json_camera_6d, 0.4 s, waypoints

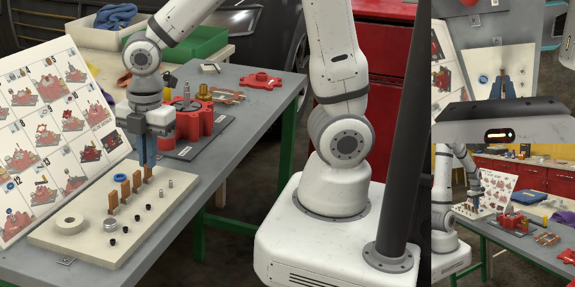R -138 35 1081, -2 90 44, 91 19 -36, 7. Camera 558, 1 -90 -44
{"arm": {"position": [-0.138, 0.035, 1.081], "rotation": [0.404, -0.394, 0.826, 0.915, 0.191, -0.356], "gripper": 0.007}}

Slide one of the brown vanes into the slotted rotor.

{"arm": {"position": [-0.137, 0.010, 1.074], "rotation": [0.392, -0.399, 0.829, 0.920, 0.184, -0.346], "gripper": 0.000}}
